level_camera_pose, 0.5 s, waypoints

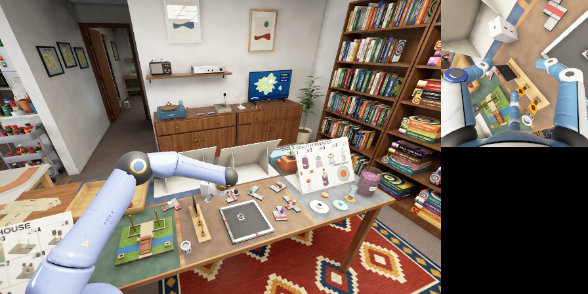R -47 621 697, -28 78 57, 37 63 -68, 79, tips 0 -48 147, 41 24 146, -41 24 147. Base. Camera 801, -1 47 88, 100 2 0
R488655424472578557537563432079t500500500i500500500m500500500 B500500500

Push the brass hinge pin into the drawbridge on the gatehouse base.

R458653428464577554583552481085t500497500i503501500m497502500
